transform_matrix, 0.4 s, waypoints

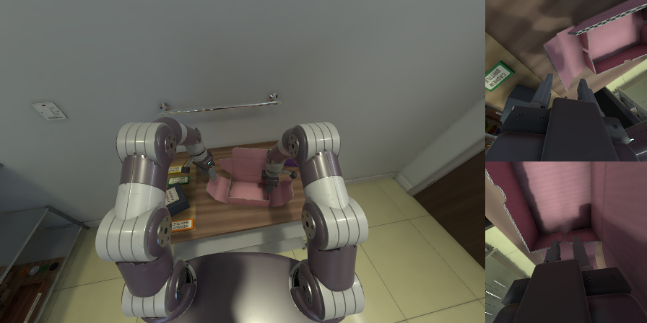R 465 -131 74, 2 0 -100, 100 -9 2, 27. L 482 155 151, -3 -16 -99, -61 -78 15, 50. Base. Head 0 48. Camera 20 1 758, 67 0 -74, 0 -100 0
right matrix: 0.091 0.996 0.017 0.465 0.996 -0.091 -0.004 -0.131 -0.002 0.018 -1.000 0.074; gripper: 0.027
left matrix: 0.792 -0.609 -0.033 0.482 -0.606 -0.779 -0.163 0.155 0.074 0.149 -0.986 0.151; gripper: 0.050
base: 0.000 0.000 0.000
head: 0.001 0.839

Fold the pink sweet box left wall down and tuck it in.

right matrix: 0.092 0.996 0.005 0.462 0.996 -0.092 -0.003 -0.131 -0.002 0.005 -1.000 0.068; gripper: 0.028
left matrix: 0.977 -0.211 -0.028 0.492 -0.210 -0.939 -0.272 0.214 0.031 0.271 -0.962 0.120
